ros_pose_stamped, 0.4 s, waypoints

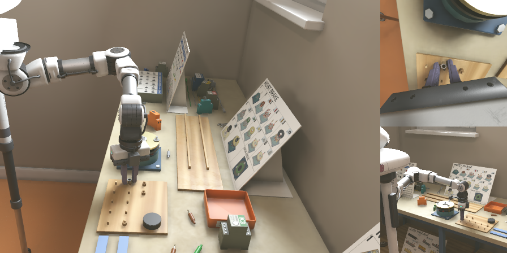R 654 -263 24, 0 0 -100, 93 36 0, 21. Base. Camera 692 -1167 684, 13 88 -45, 99 -9 11
pose: {position: {x: 0.6545, y: -0.2634, z: 0.0242}, orientation: {x: 0.566, y: 0.824, z: 0.002, w: 0.001}}
gripper: {position: 0.0211}
base: {forward: 0.0000, left: 0.0000, turn_left: 0.000}

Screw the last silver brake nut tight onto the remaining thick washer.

pose: {position: {x: 0.6545, y: -0.2634, z: 0.0247}, orientation: {x: 0.566, y: 0.824, z: 0.002, w: 0.001}}
gripper: {position: 0.0081}
base: {forward: 0.0000, left: 0.0001, turn_left: 0.000}
